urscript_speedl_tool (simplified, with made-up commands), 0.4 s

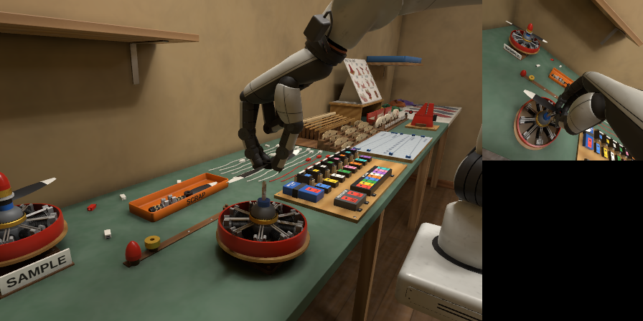R 52 160 529, 1 100 0, -78 0 62, 14, tips 22 48 176, 34 82 178, 8 84 178, -15 61 80, -31 59 72. Base. Camera 334, 0 29 96, 100 -1 0

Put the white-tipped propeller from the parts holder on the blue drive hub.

speedl(in_tool([0.024, 0.001, 0.054, 0.00, 0.00, 0.00]), a=5)
rq_move(255)
set_thumb([0.000, 0.000, 0.000])
set_index([0.000, 0.000, 0.000])
set_middle([0.000, 0.000, 0.000])
set_ring([0.000, 0.000, 0.000])
set_little([0.000, 0.000, 0.000])
set_base([0.000, 0.000, 0.000])
